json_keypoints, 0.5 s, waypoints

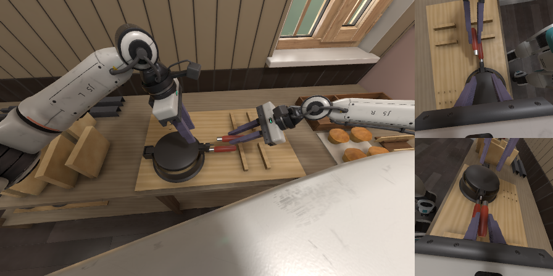R 400 -215 110, 34 64 -68, 94 -23 25, 24. L 419 -62 182, -7 -26 -96, -97 23 0, 45. Base. Head -19 54. Camera 139 -24 534, 56 -19 -81, -32 -95 0
{"right": {"points": [358.6, -292.5, 192.3, 379.4, -210.1, 104.9, 420.3, -220.3, 115.8]}, "left": {"points": [426.7, -30.7, 297.8, 387.1, -54.3, 182.4, 450.2, -69.4, 182.0]}, "base": [0.0, 0.0, 0.000], "head": [-0.330, 0.943]}

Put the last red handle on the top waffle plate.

{"right": {"points": [346.0, -281.8, 181.5, 377.5, -202.0, 97.0, 396.3, -206.7, 102.0]}, "left": {"points": [428.0, -49.6, 293.1, 388.5, -71.9, 177.4, 451.5, -87.6, 177.1]}}
